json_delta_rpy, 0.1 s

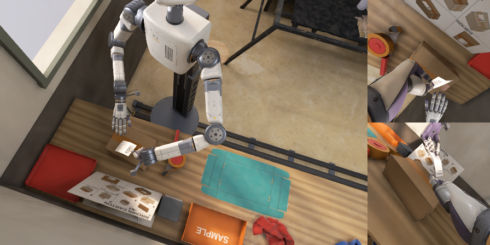R 454 -50 899, 27 22 -94, 72 60 34, 28, tips 55 104 74, 26 141 100, 4 154 102, -18 145 98, -40 123 85. L 568 129 1002, 0 -91 -42, 6 -42 91, 0, tips 15 -39 124, 17 -50 125, 6 -45 63, -10 -43 56, -22 -42 51. Base. Camera 708 497 2241, -33 -19 -92, -61 79 6

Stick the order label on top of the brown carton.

{}
